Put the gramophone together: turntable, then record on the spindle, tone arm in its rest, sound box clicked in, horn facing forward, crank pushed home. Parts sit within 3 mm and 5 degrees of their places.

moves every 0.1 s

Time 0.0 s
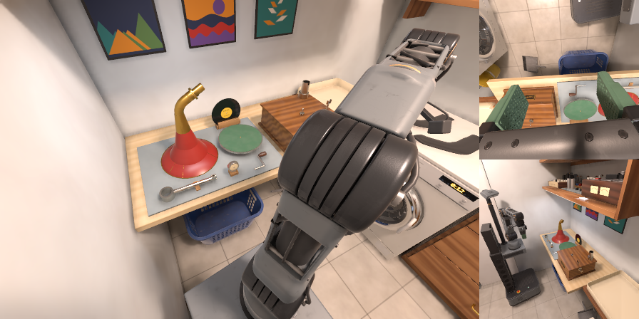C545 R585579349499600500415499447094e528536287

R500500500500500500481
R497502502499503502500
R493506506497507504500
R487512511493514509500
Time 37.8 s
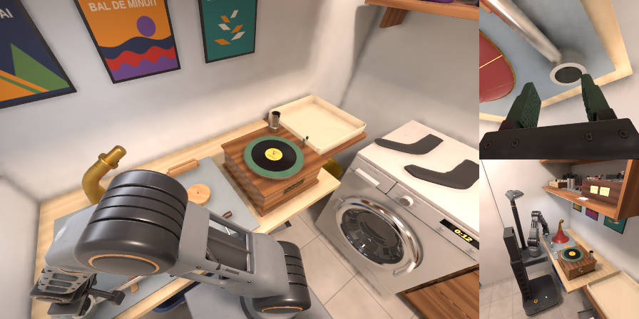C545 R400658281471596499505501400054e476551281

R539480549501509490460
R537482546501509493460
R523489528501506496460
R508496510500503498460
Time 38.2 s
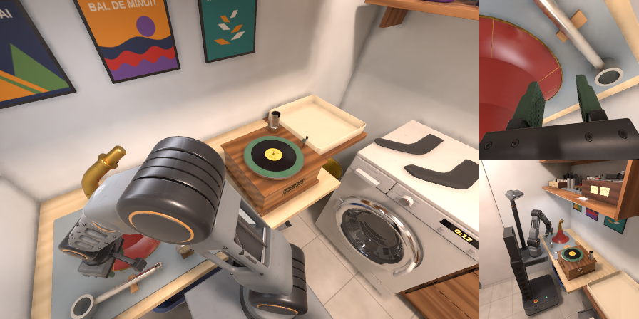C545 R413651297480598502494501400041e485545286

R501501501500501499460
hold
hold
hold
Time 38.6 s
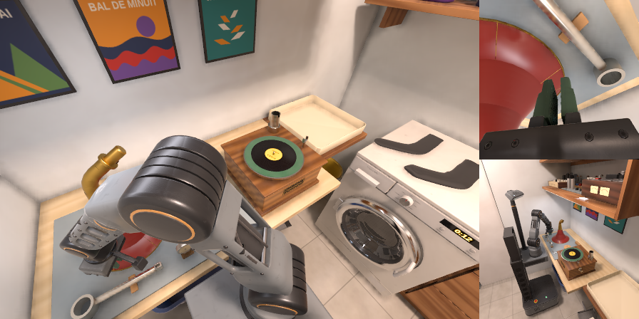C545 R414651298481598503493501400005e486545286

R499500499500500500540
R494502494500499502540
R488504486500498503540
R479508475500497505540
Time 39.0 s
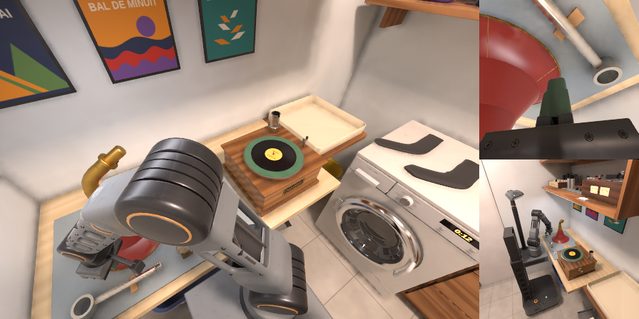C545 R412652295479598502494501400000e484546285

R471510466499495508540
R467511461499494510540
R468511462499494510540
R475508470499496508540
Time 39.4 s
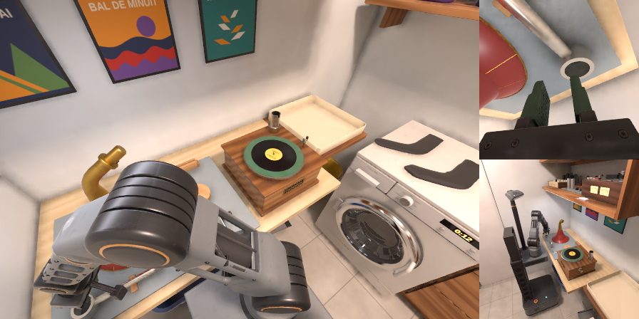C545 R399656280467594500502500400036e477550280

R483505480499497505540
R492502490500499503535
hold
R500500499
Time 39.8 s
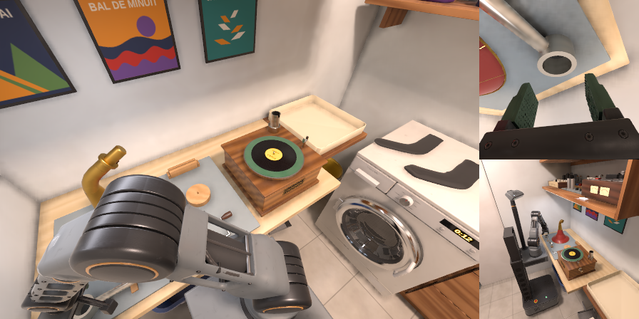C545 R394658275462593499504500400070e474552278

hold
hold
hold
R500505501
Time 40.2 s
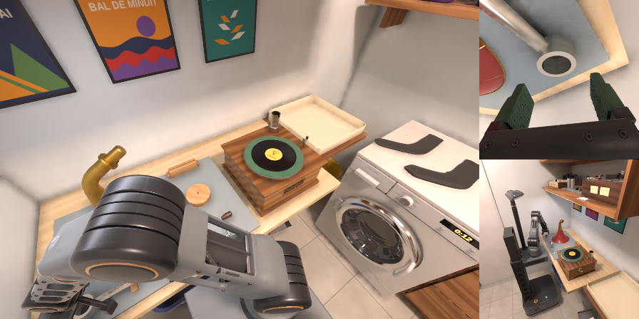C545 R394658275462593499504500400078e474553278

R499512501
R499518500
R499521500500499500500
R500521500
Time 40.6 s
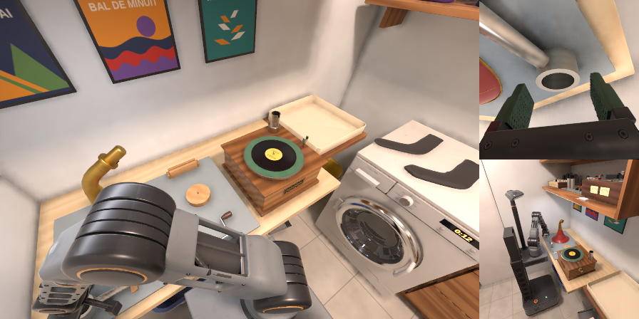C545 R394665275463593499505500400078e470556278

R500518500
R500514500
R500510500
R501506500
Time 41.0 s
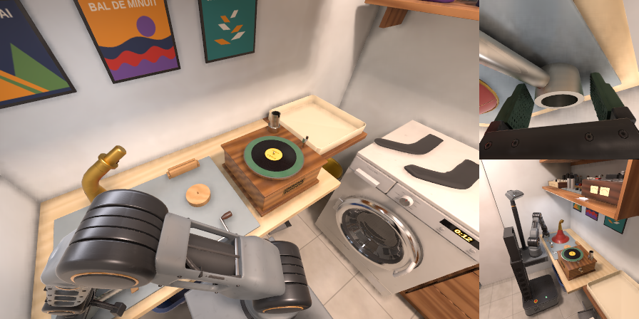C545 R394672275463593498505500400078e467559278

hold
hold
R500499500500500499460
R500500500500500499460
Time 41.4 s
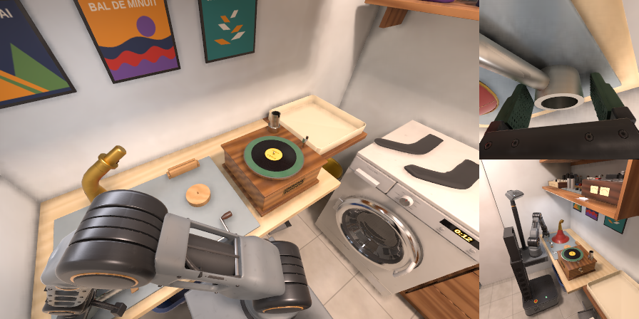C545 R394672275463593498505500400078e466559278

R500500500500500500460
hold
R500499500500500500460
R500500500500500500460
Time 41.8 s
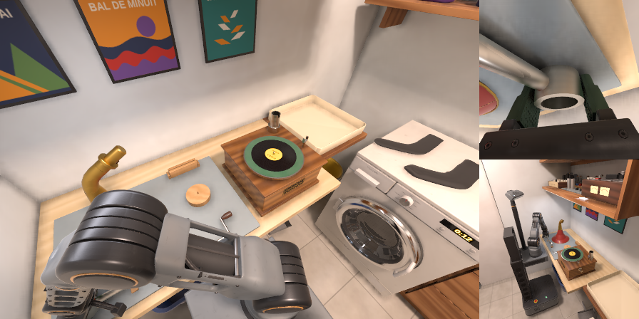C545 R394672275463593498505500400056e466559278

R500500500500500500490
R500500501500500500490
R500500501500500500490
hold
hold
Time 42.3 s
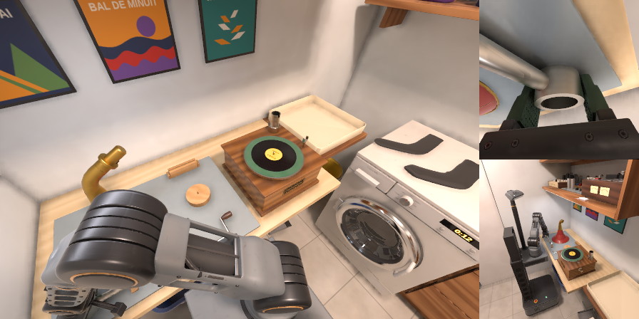C545 R394672275463593498505500400056e466560278

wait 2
R500495500
R499490501
R499483501
R501479500
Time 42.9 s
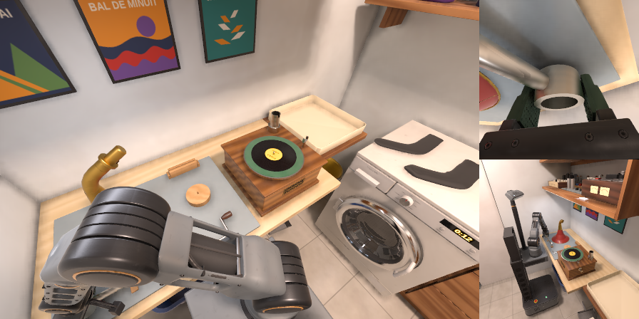C545 R394668275463593498505500400056e468558278

R501480500
R501486500
R500492500
hold
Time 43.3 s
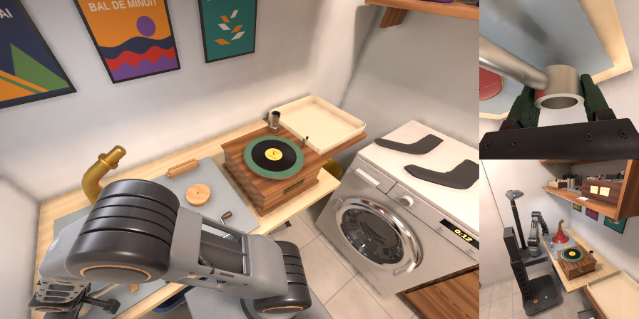C545 R394662275463593498505500400056e472554278

hold
hold
R506497508500502497500
R513492516501504493500
